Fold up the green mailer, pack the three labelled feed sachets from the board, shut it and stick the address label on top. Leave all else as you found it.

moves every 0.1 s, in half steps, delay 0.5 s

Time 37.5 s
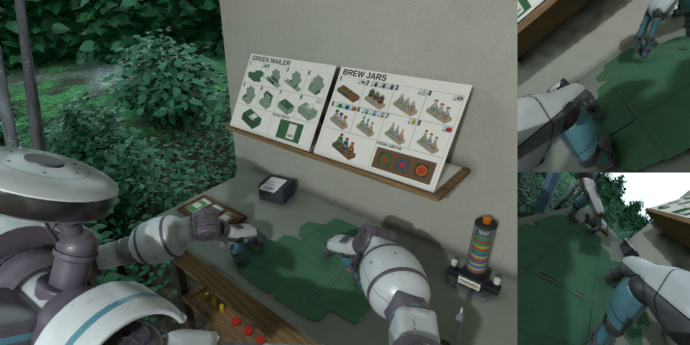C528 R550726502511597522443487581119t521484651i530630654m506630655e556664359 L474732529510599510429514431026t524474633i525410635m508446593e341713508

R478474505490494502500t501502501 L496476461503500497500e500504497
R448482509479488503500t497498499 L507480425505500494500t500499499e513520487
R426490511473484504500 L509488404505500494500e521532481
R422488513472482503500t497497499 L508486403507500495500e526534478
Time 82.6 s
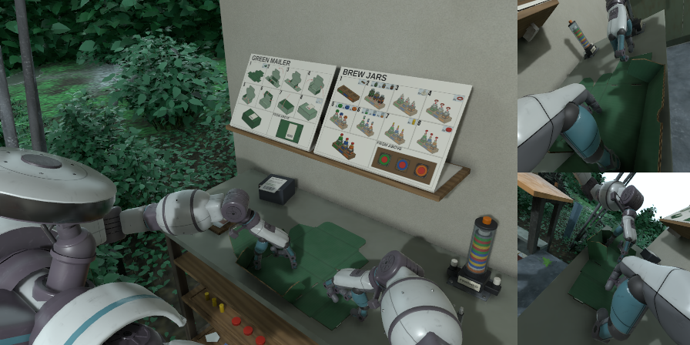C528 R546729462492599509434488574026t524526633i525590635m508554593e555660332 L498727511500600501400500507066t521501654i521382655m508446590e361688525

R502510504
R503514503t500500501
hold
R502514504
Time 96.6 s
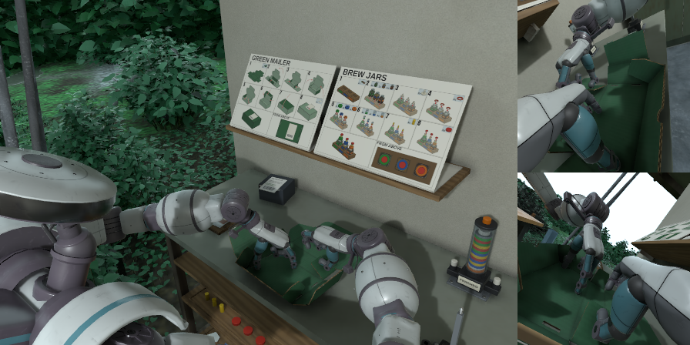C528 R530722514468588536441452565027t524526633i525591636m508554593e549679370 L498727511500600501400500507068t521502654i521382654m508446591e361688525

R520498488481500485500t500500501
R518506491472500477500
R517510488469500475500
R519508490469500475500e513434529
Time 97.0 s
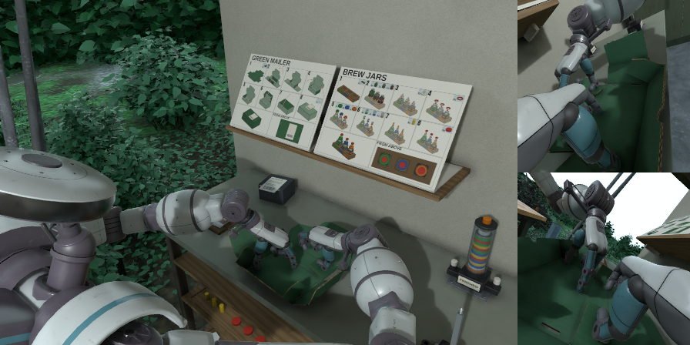C528 R530721514469588535441453566026t524526633i525591636m508554593e550678369 L498727511500600500400500507068t521502654i521382654m508446591e361688525

R519510490469500475500
R518510491469500475500
R516512490468500473500
R518510491468500473500
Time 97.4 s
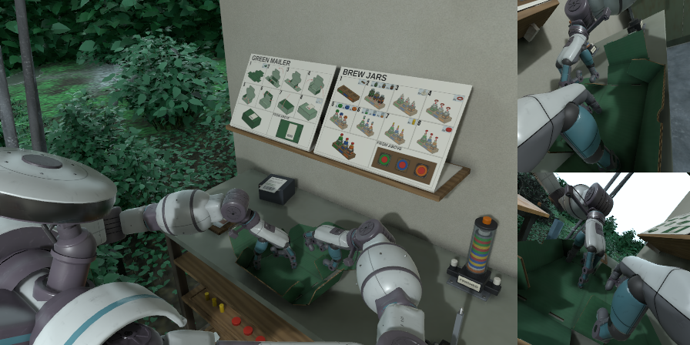C528 R534721510480595523436470571026t524526634i525591636m508554593e553668371 L498727511500600500400500507068t521502654i521382654m508446591e361688525

R516510493469500475500
R516512493471500476500e493458543
R511510496481500485500e494468532
R507506501492500494500e497486516
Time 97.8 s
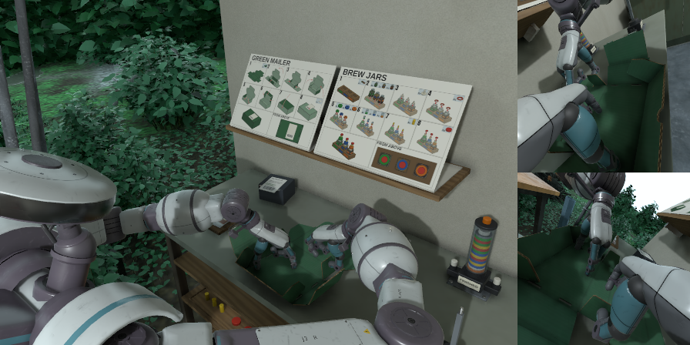C528 R538722506496600505434494575026t524526634i525591636m508554593e554659376 L498727511500600501400500507068t521502654i521382654m508446591e361688525

hold
hold
hold
hold
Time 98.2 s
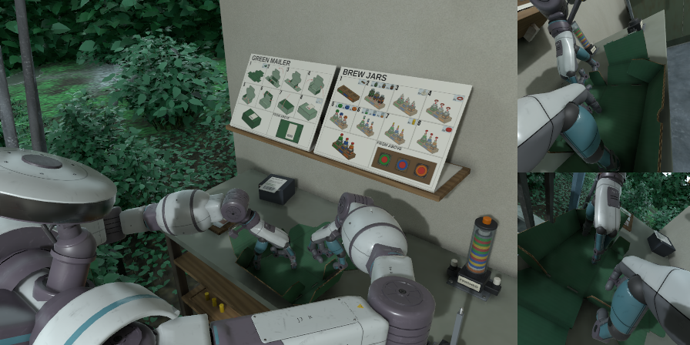C528 R542724503514598484435522573026t524526634i525591636m508554593e553651384 L498727511500600501400500507068t521502654i521382654m508446591e361688525

R500506503
hold
hold
hold
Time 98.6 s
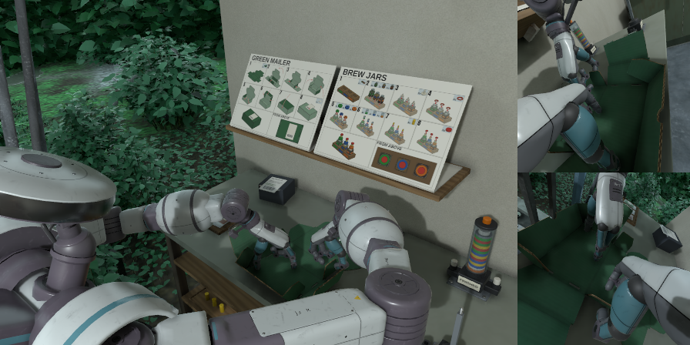C528 R542724503517597481436526572026t524526634i525591636m508554593e553649386 L498727511500600500400500507068t521502654i521382654m508446591e361688525

Rt500504500i500496500
Rt500506500i500495500
Ri501495500
Ri501495500
Ri501495500
Rt500501500i500495500
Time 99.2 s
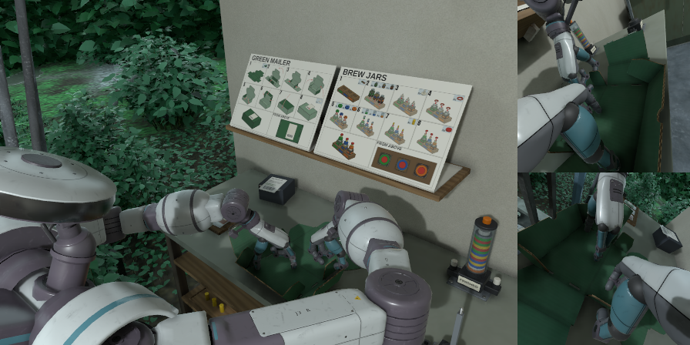C528 R542724502517597481436526572026t524526634i525591636m508554593e553649386 L498727511500600500400500507068t521502654i521382654m508446591e361688525

Rt500502500i500495500
Rt500503500i500495500
Rt500504500i501495500
Rt500504500i501495500
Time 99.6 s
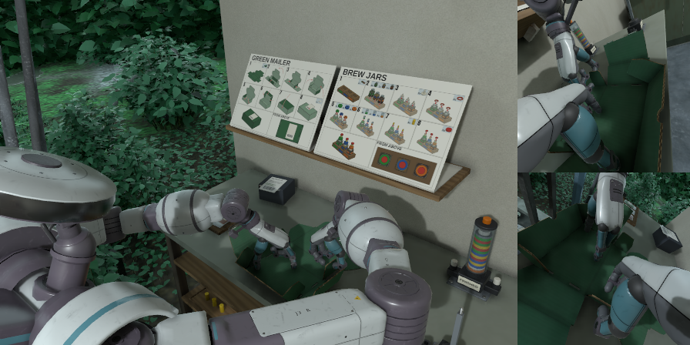C528 R542724502517597481436526572017t524532634i526585636m508554593e553649386 L498727511500600500400500507068t521502654i521382654m508446591e361688525

Rt500504500i501495500
Ri500495500
Rt500504500i500495500
Rt500504500i501495500
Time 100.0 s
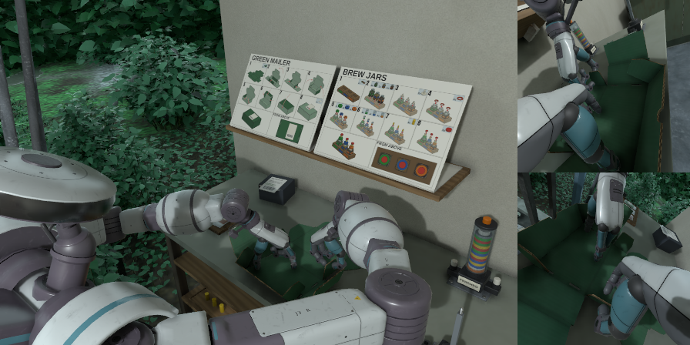C528 R542724502517597481436526572012t524534634i526578636m508554592e553649386 L498727511500600500400500507068t521502654i521382654m508446591e361688525

Rt500505499i501495499
Rt500505499
Rt500505499i500498500
Rt500500499
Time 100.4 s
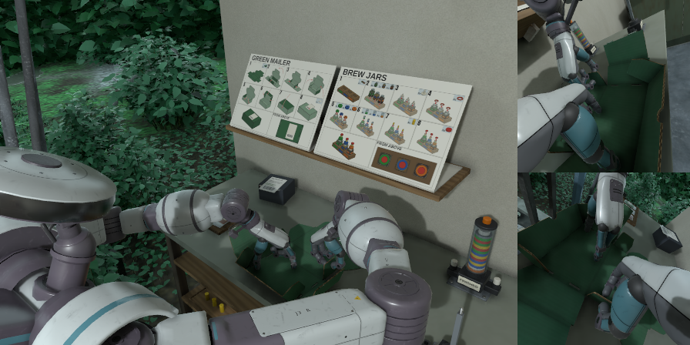C528 R542724502517597481436526572005t524538634i527572636m508554592e553649386 L498727511500600500400500507068t521502654i521382654m508446591e361688525

Rt500502498i500497498m500500499
Rt501505497i501494496m500499496
Rt501508496i501492495
Rm500500496
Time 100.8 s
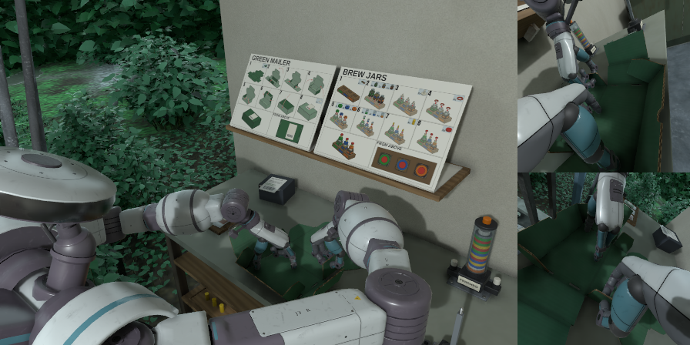C528 R542724502517597481436526572000t524543633i528566635m508554592e553649386 L498727511500600500400500507068t521502654i521382654m508446591e361688525

Rt501508497i502492496m500500496
Rm500500496
Rm500500496
R502504501m500500496
hold
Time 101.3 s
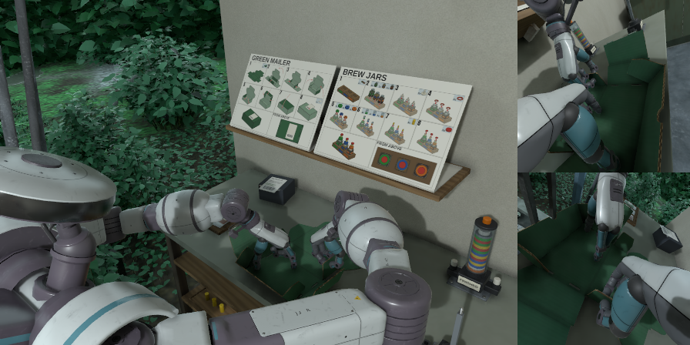C528 R542724503517597481436526572000t524544633i528566635m508554590e553649386 L498727511500600500400500507068t521502654i521382654m508446591e361688525

Rm500500496
hold
hold
Rm500502498
